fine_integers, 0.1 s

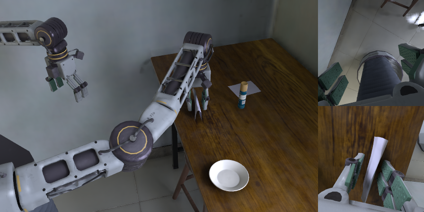R 743 -413 36, 0 -1 -100, -58 82 -1, 41. L 506 -34 98, 0 0 -100, 0 -100 0, 112. Camera -14 -795 719, 63 45 -63, 55 -84 -6
74309,-41269,3572,-9524,29936,-98,4066,50628,-3397,9769,-31396,-8,35,11200

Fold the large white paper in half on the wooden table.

74320,-41355,4379,-9523,29942,-98,2765,50638,-3412,9760,-31406,-11,21,11200
